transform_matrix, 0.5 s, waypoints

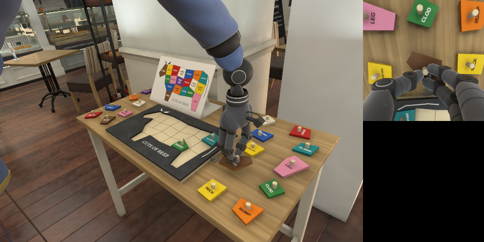R 99 -924 70, 0 -1 -100, -53 85 0, 1, tips 0 -11 177, 15 16 179, -15 9 177. Base. Camera -459 -751 529, 87 -2 -49, -8 -99 -10
matrix: -0.848 -0.530 0.000 0.099 -0.530 0.848 -0.005 -0.924 0.003 -0.004 -1.000 0.070; gripper: 0.001; thumb: 0.000 -0.011 0.177; index: 0.015 0.016 0.179; middle: -0.015 0.009 0.177
base: 0.000 0.000 0.000

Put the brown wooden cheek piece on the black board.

matrix: -0.779 -0.627 -0.011 0.226 -0.627 0.779 0.006 -0.842 0.004 0.012 -1.000 0.092; thumb: 0.000 -0.007 0.175; index: 0.015 0.011 0.177; middle: -0.015 0.010 0.177
